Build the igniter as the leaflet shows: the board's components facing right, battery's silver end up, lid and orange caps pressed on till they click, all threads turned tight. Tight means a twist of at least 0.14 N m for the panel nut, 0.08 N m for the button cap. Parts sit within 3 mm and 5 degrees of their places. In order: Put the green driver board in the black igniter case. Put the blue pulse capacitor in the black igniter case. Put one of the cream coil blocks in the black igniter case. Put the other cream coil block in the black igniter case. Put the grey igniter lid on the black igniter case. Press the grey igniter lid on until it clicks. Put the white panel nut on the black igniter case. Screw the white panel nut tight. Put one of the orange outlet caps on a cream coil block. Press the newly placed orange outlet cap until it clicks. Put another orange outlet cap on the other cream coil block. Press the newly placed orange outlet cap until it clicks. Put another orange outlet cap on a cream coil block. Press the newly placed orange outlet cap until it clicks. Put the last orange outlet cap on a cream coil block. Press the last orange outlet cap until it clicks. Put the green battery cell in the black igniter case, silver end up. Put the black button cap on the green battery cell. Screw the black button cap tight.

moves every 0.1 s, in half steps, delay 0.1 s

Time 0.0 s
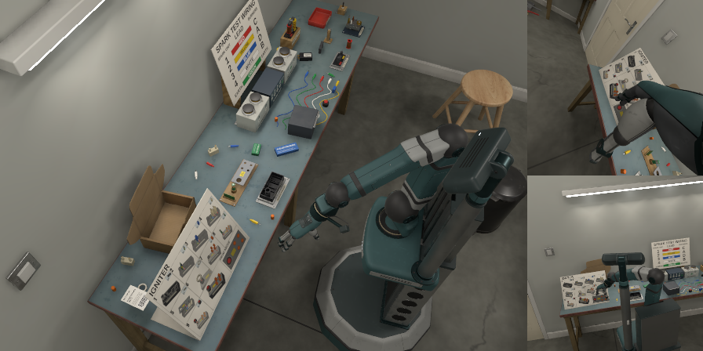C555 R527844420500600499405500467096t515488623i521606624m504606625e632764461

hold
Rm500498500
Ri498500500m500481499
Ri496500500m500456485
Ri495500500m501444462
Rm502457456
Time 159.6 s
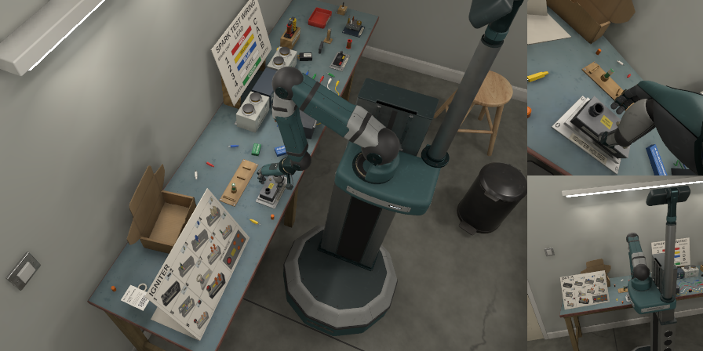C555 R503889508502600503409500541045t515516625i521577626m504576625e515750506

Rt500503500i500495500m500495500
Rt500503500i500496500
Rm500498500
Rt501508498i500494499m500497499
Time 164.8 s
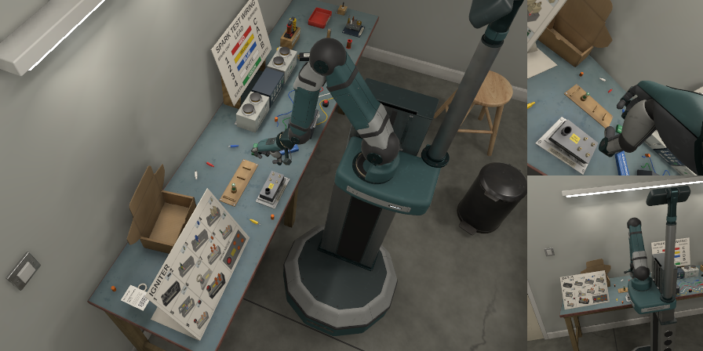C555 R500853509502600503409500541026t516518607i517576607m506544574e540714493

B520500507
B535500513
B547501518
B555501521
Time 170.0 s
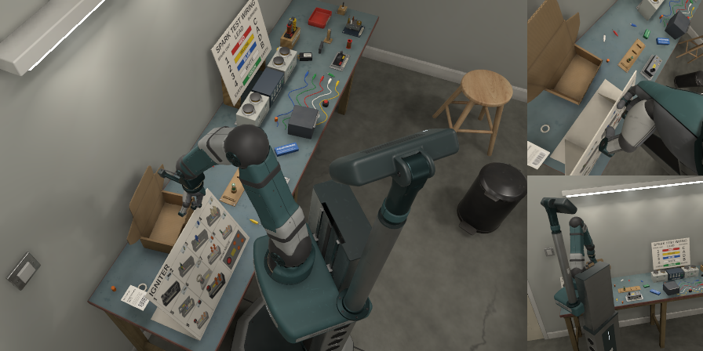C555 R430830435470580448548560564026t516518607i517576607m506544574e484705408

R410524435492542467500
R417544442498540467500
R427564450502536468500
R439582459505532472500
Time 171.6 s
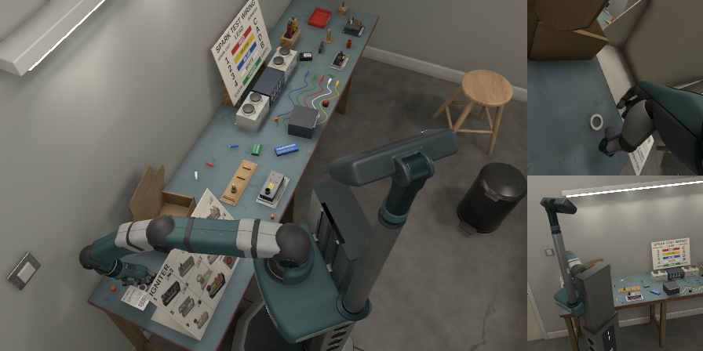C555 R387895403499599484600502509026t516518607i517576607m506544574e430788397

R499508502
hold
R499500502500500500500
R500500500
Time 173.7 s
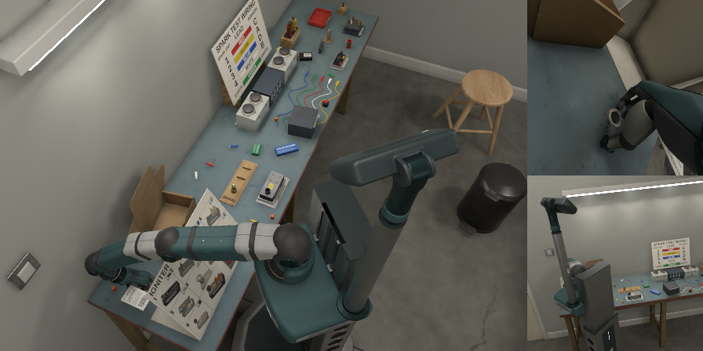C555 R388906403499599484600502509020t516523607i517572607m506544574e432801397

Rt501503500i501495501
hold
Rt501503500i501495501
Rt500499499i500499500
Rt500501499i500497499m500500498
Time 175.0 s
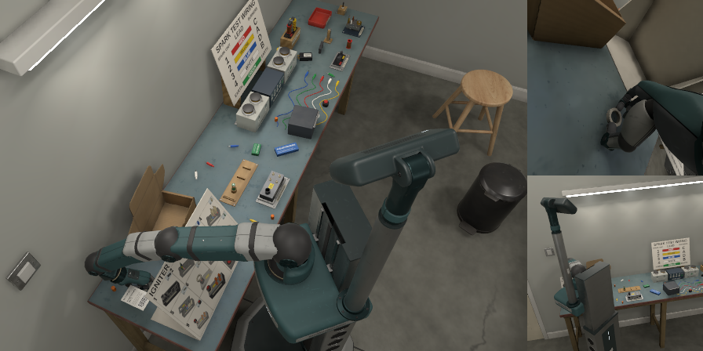C555 R388906403499599484600502509016t517526606i517568607m506544567e432801397

R500484500
R500474500
R499468502
R500478500
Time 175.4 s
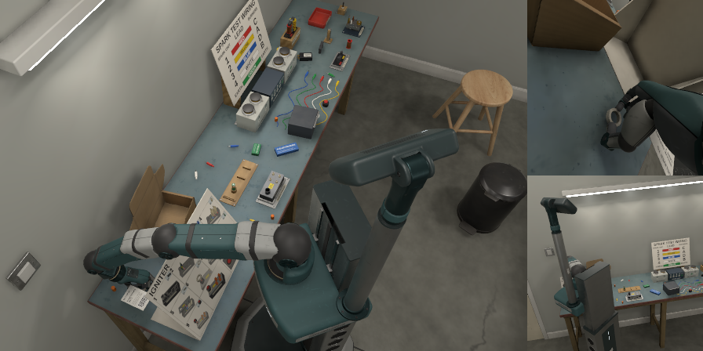C555 R388901403498599484600503509015t517525606i517568608m506544565e430794397

hold
hold
hold
R503476503497498501500
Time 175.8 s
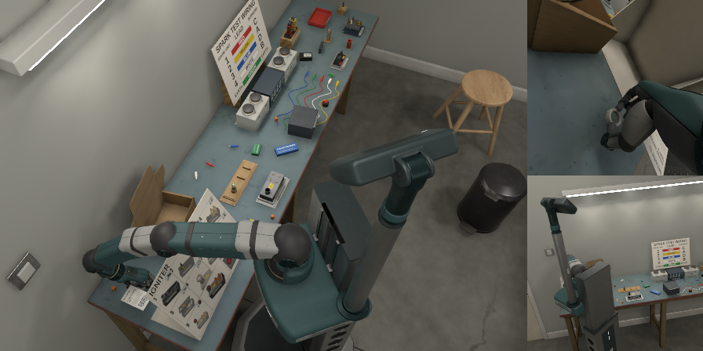C555 R388900403499599484600503509015t517525606i517568608m506544565e430793397

R510452508494496504500
R525428518489490511500
R541416527485484516500
R549406530483480517500
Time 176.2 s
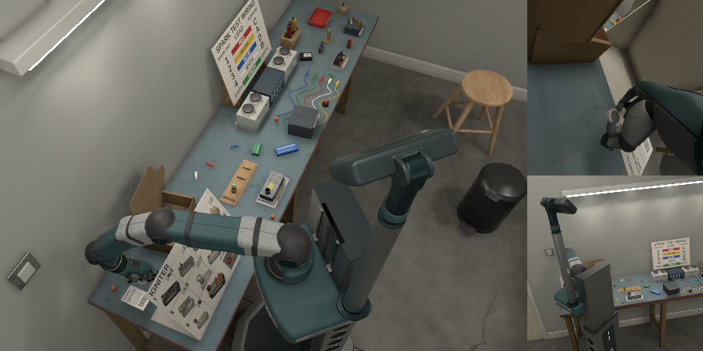C555 R392887407493597477598511515015t517525606i517568608m506544565e431769400

R550404530483478517500
R549406530485478518500
R549406530486478518500
R549406530488478519500
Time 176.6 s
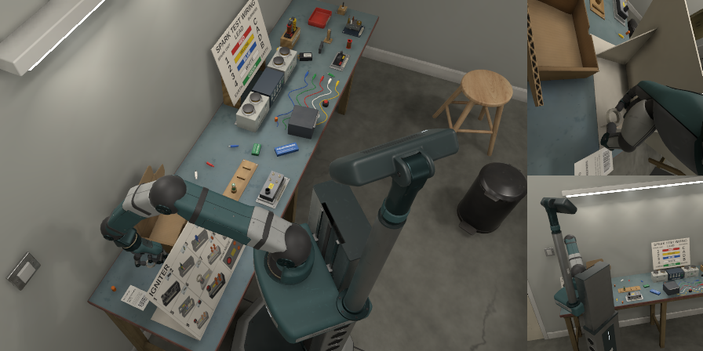C555 R403866413484592465592527528015t517525606i517568608m506544565e442741406

R549406530489478517500
R547406529491478518500
R547408529493478519500
R552414531493476519500
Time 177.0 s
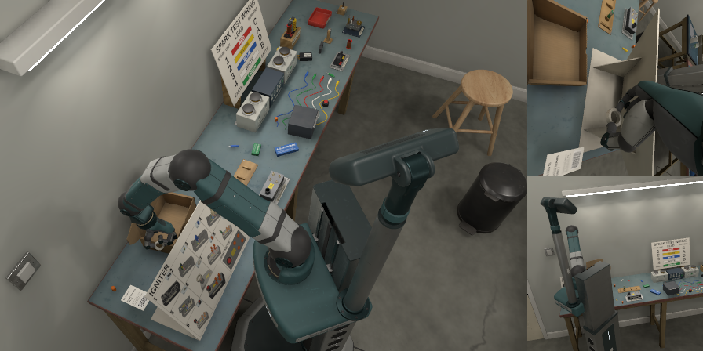C555 R413846420477586455581543540015t517525606i517568608m506544565e458721408

R557424535495474519500
R558440538498474523500
R560456538499472523500
R565472538502472522500
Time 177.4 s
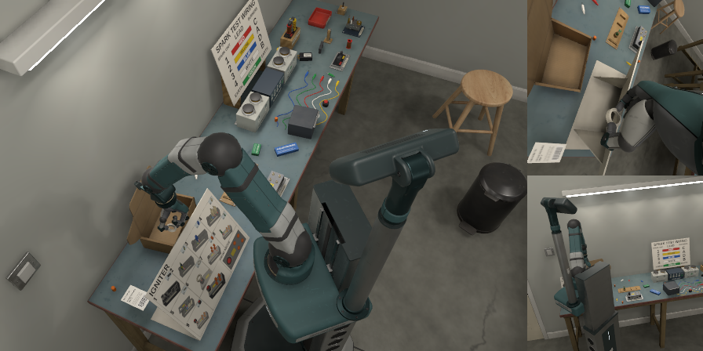C555 R426832428472581448563556554015t517526606i517568608m506544565e477708408

R564482540505472521500
R566492541507472520500
R565498543512472520500
R567500543514470518500
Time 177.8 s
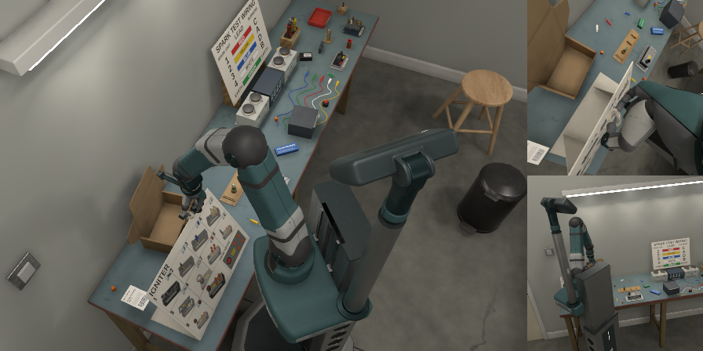C555 R440830437471580447542560568015t517526606i517568608m506544565e489703407

R569500544516470515500
R569502544519472512500
R570504547522472511500
R570510547523472507500
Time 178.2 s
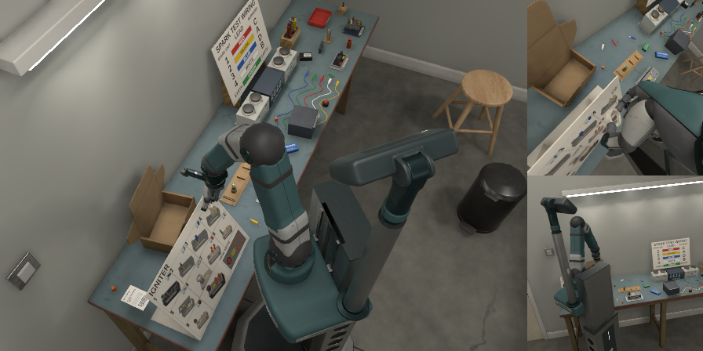C555 R454831447474584452519553582015t517526606i517568608m506544565e498700406

R572518547525474503500
R570526547525474501500t500502500i501496498m500501499
R570534547527474498500
R568544552527474496500
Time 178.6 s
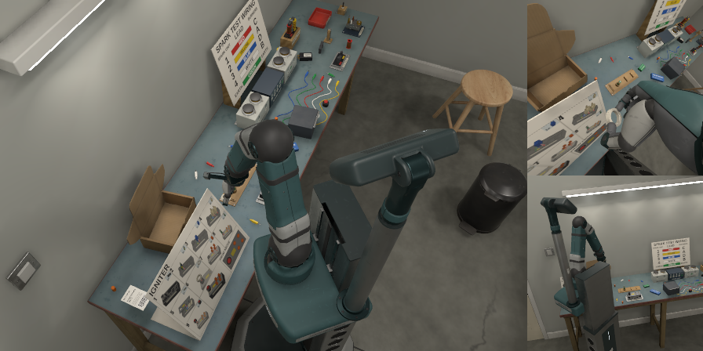C555 R468836456481591463501537593016t517525607i517568607m506545565e501701411

R564552555529476492500
R563560554528476489500
R565562549527476487500
R566562541525478484500
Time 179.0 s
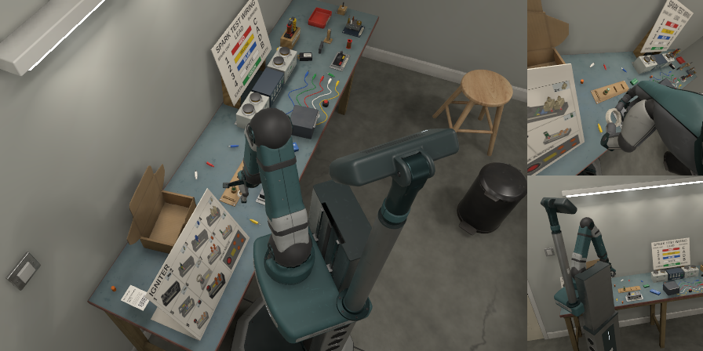C555 R481848468493598480486519597016t517525607i518567607m506545564e501707426

R564562534525478484500
R562560528524478482500
R559556525522480481500
R551548522520484482500
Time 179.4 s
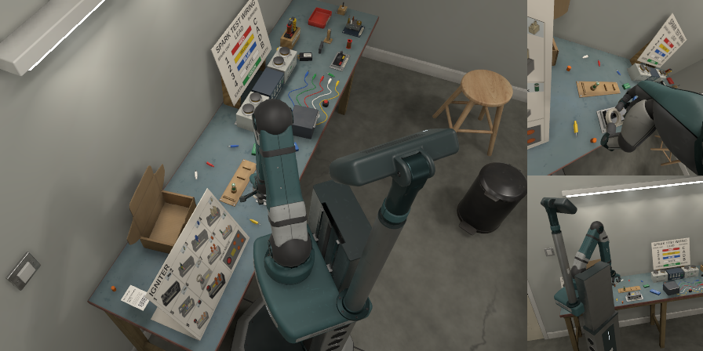C555 R494860475508600497472505596016t517525607i518567607m506545564e503718442

R540538520517488485500
R523522513510492491500
hold
hold
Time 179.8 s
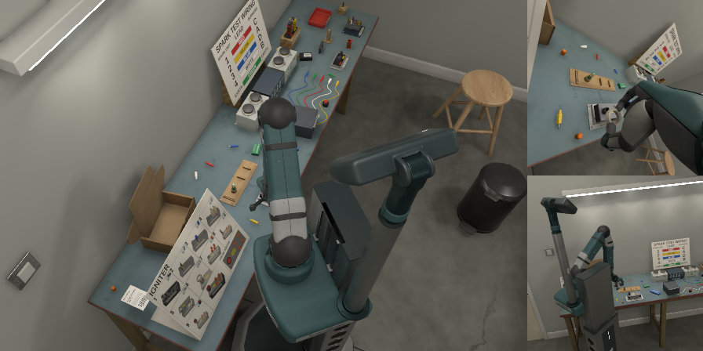C555 R500865478515599505466500594016t517525607i518567607m506545564e505725449

hold
B500500504
B498500515
B496500532
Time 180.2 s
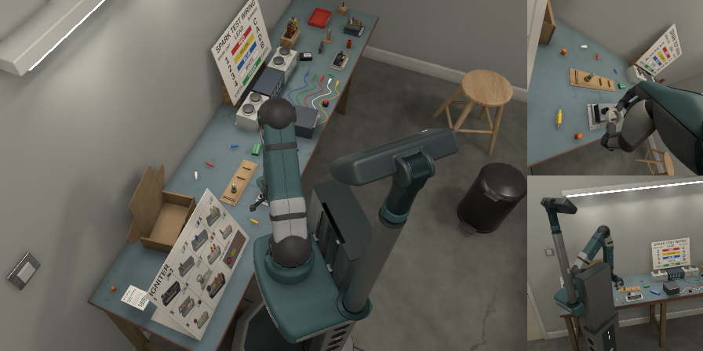C555 R499865477515599505465500594016t517525607i518567607m506545564e505725449

B494500548
R500500500 B493500560
R498500499 B492499568
B492499571
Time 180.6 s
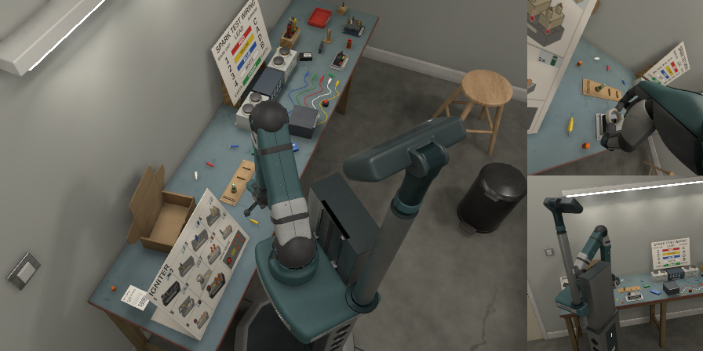C555 R487865472514599508450500586016t517525607i518567607m506545564e498725445

B492499568
B493500561
B494500551
B496500538
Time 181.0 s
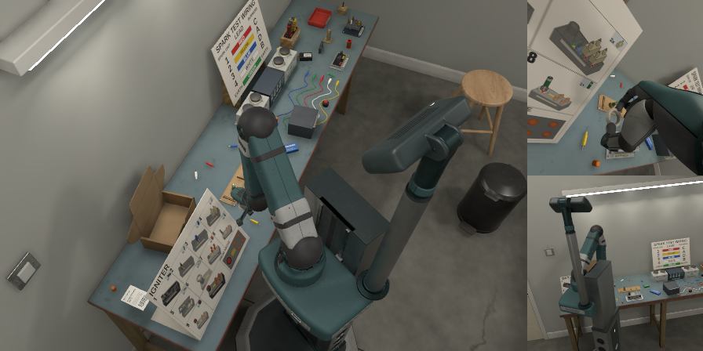C555 R476865465512599510435500576016t517525607i518567607m506545564e492725440

B497500521
R500500500 B497500508
B490500506
R501500501 B480500513
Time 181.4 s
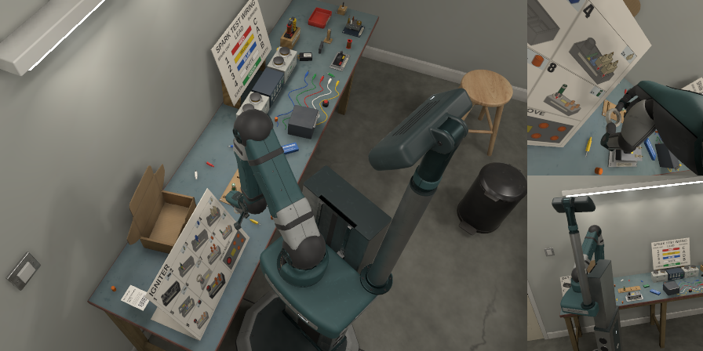C555 R474865463512599511431500573016t517525607i518567607m506545564e491725440

B468499522
R503500503 B458499529
R500500500 B449498534
B443498539
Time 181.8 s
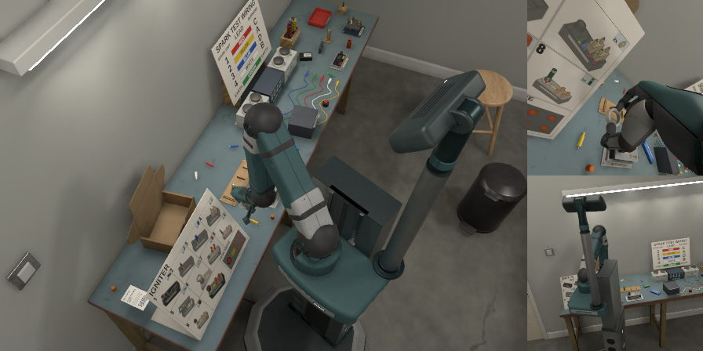C555 R481865470511599512426500567016t517525607i518567607m506545564e500725448

B438498543
B434497545
B432497548
B432497547
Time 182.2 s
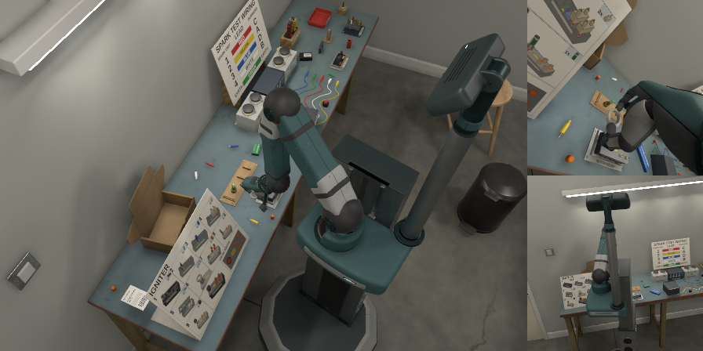C555 R491865482509599513417500556016t517525607i518567607m506545564e512725462

B434497545
Rt501503499i500497500 B438497542
B444498537
B452498532
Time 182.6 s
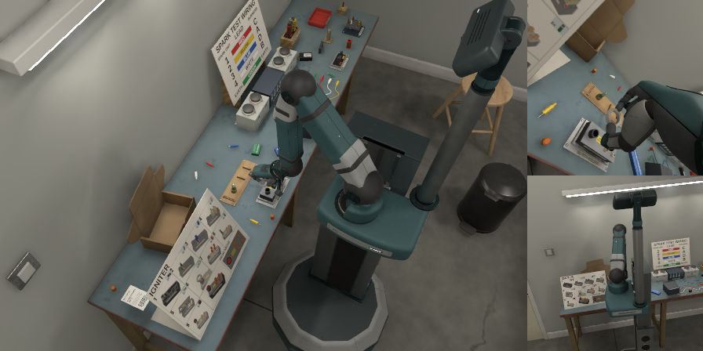C555 R498865495507599514411500545016t517525607i517567607m506545564e522725478

B461499527
B470499520
B481499512
R500500500
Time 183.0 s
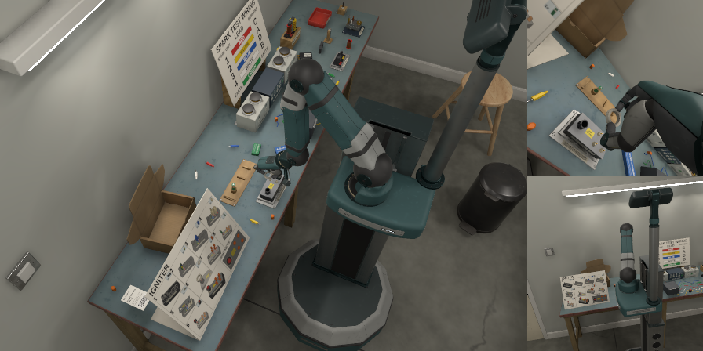C555 R502865502506599514408500539016t518525607i517567608m506545564e526725487

hold
hold
hold
hold
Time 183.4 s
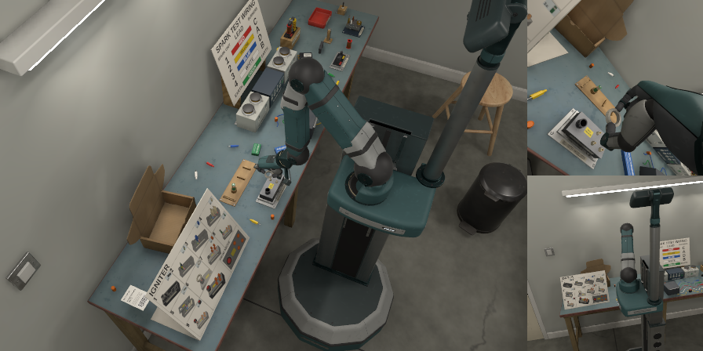C555 R502865502506599514408500540016t518525607i517567608m506545564e526725487

hold
hold
R497528499499498498500 B500500500
R495556498500496496500
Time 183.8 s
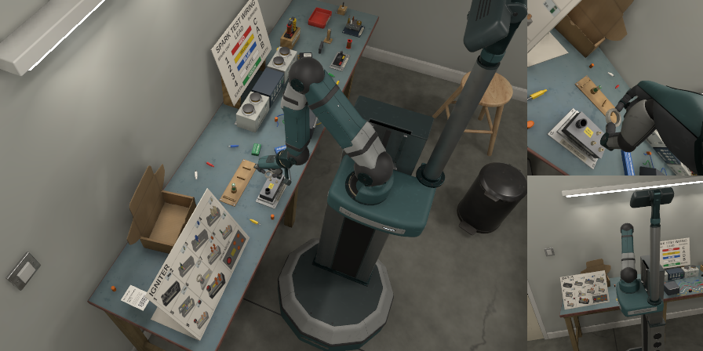C555 R502868502507599514408501539016t518525607i517567608m506545564e525727488

R492580497500492494500
R491590495500492494500
R495580493500494494500
R499558496
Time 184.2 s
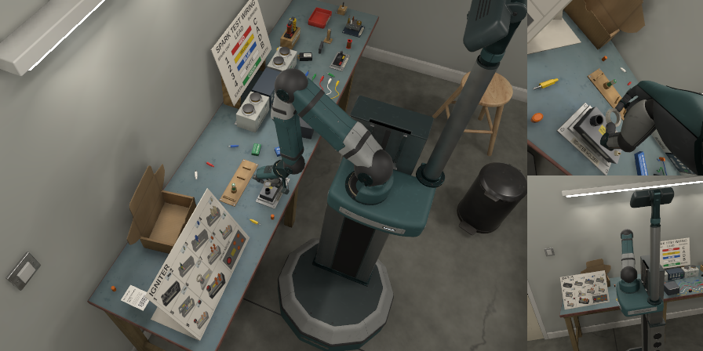C555 R500885501511598514406506534016t518525607i517567608m506545564e515743493

R499530498
hold
hold
hold
R500502500499502503500
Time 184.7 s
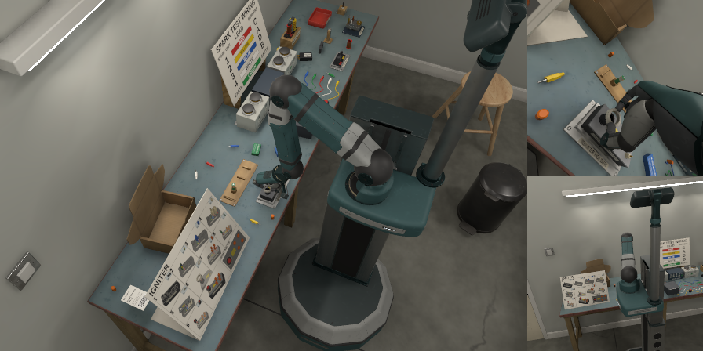C555 R500889501511598514406506534016t518525607i517567608m506545564e513747494

R500506500500504504500
R500510500
R500512500
R500516500
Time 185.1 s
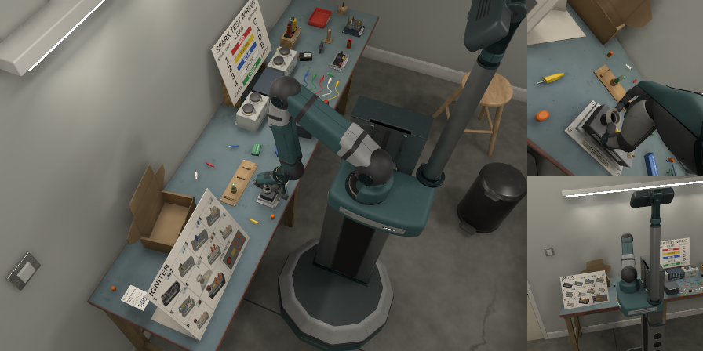C555 R500890501510599514407504536016t518525607i517568608m506545564e513750494

R500520500
R500516500
Rt500503499
Ri500498500m500500501
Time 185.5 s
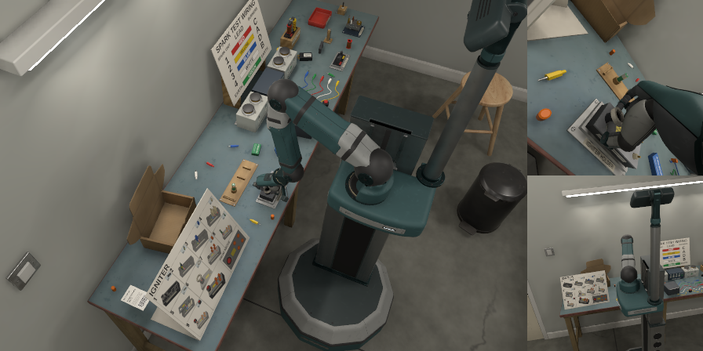C555 R500893501510599514407504536013t518527606i518565607m506545564e512752495

Rt499503500
Ri501497499
Rt500503499i501497499
Rt501504499i501496499
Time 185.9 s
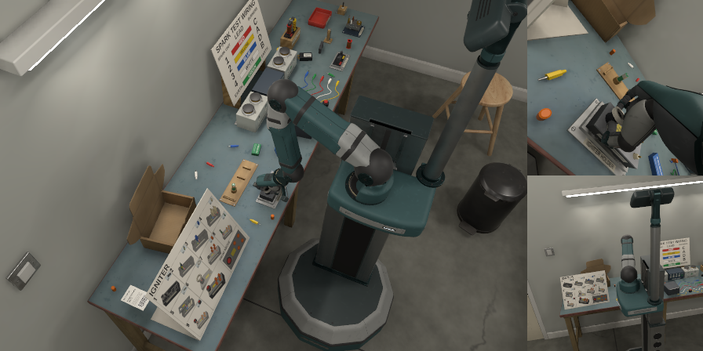C555 R500893501509599514407504536012t517528606i518565607m506545565e512752495

Rm500500499
hold
Ri500497499
hold
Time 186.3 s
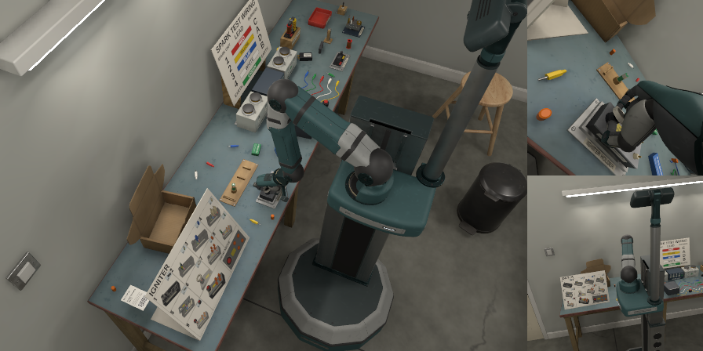C555 R500893501510599514407504536011t518529606i518564607m506545564e512752495

hold
hold
hold
hold
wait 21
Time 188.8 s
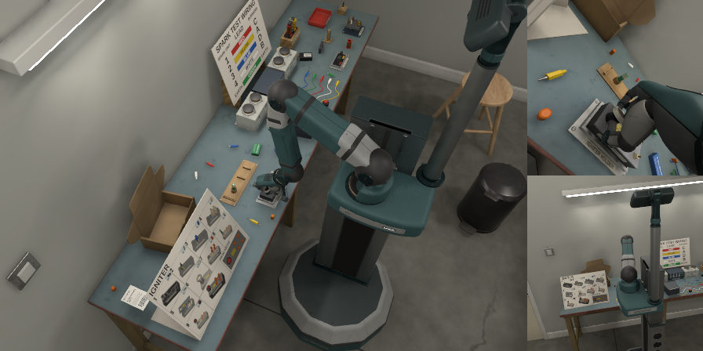C555 R500893501510599514407504536011t518529606i518564608m506545564e512752495

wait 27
Rt501503499
hold
hold
hold
hold
hold
hold
hold
hold
hold
hold
hold
hold
hold
hold
hold
hold
Rt500502499i500498499
Rt500501500i500499500
Rt500498500i500502500
Rt500496501i500504500
Rt499492500i499508500m500500502
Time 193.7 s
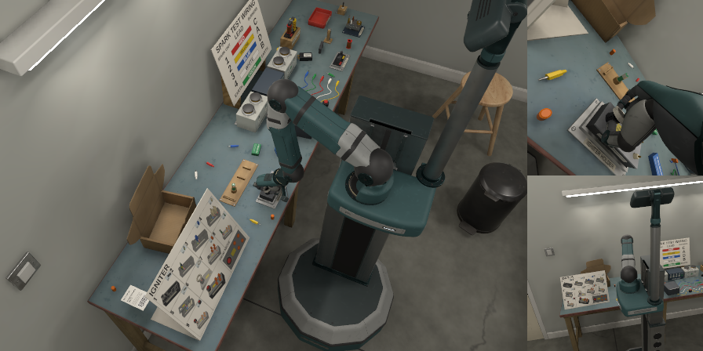C555 R500893501509599514407504536012t518528607i517566608m506545564e512752495

Rt497487500i498513499m500499505
Rt498491500i499510500m500499507
Ri499505500m500499507
hold
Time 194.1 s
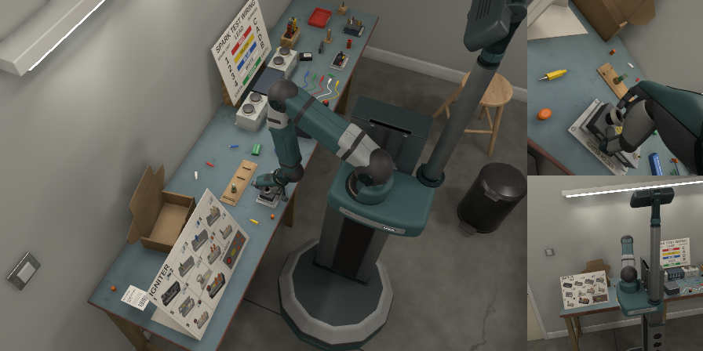C555 R500893501509599514407504536029t516516607i516578607m506544570e512752495

Rm500500503
hold
hold
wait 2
R500498500493502492500i500499499
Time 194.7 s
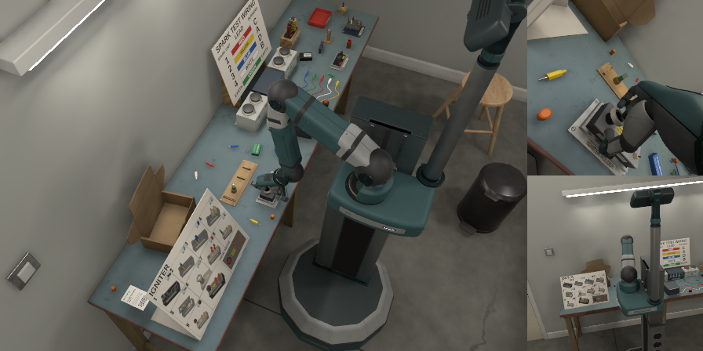C555 R500893501509599514407504536030t516516607i516578608m506544574e512752495

R498496501485504484500t500503500i500497499m500500499
R498496501480506478500t500501500i500499500m500500501
R500496500479506474500t500503500i500497500m500500499
R498492501480506476500t500501499i500500501m500500501
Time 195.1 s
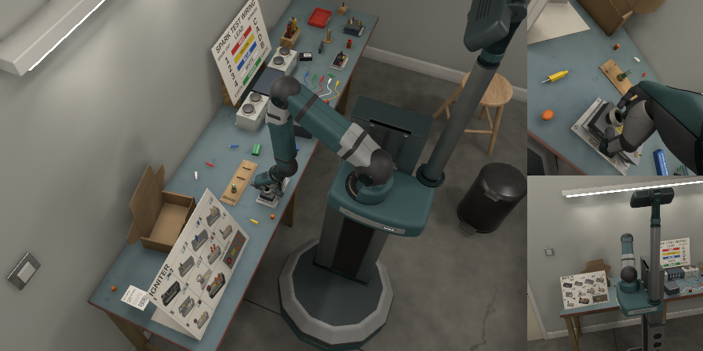C555 R501893501524597501410522537027t516518607i516576607m506543574e514747494

R498492501483504479500
R500496500490502487500i500501500
hold
hold
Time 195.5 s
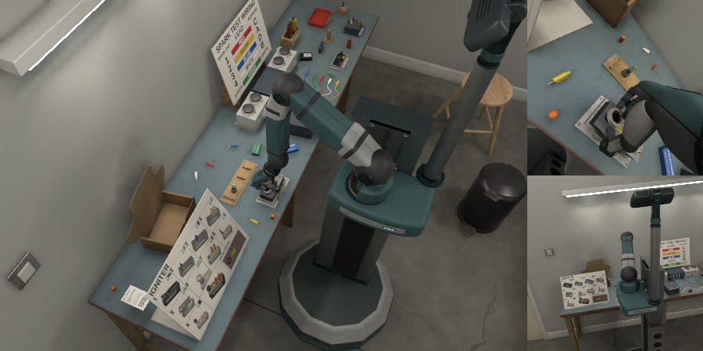C555 R501892500534594493414534537026t516518606i516576607m506544575e515744493

Rt501504500i501495500
hold
hold
Rt500502500i500495500
Ri500495500
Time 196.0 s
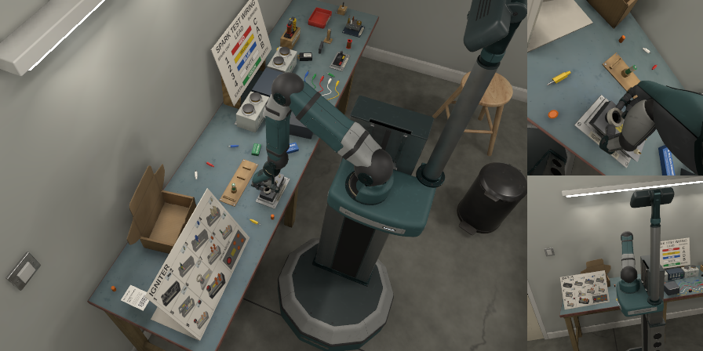C555 R501892500534594493414534537020t517522606i517571607m506544575e515744493

Rt500501500i500495500
Rt501503500i501495500
Rt501504500i500501500
Rt500501499i500499499m500500499
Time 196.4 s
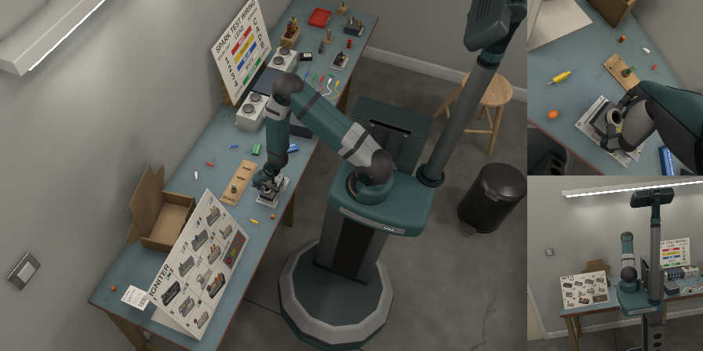C555 R501892500534594493414534537016t517524607i517566608m506544575e515744493

Rt500503499i501496498m500500497
hold
Rt500503499i501495498m500500497
Rt500503499i500495499m500500497
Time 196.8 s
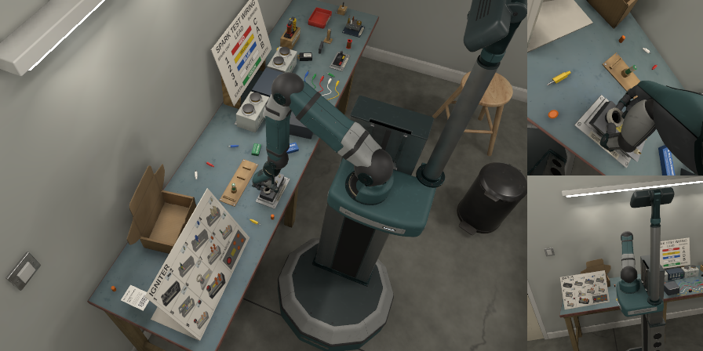C555 R501892500534594493414534537015t517525606i518566607m506544572e515744493

Rm500500497
Rm500500497
Rm500500497
R500500500501502504500
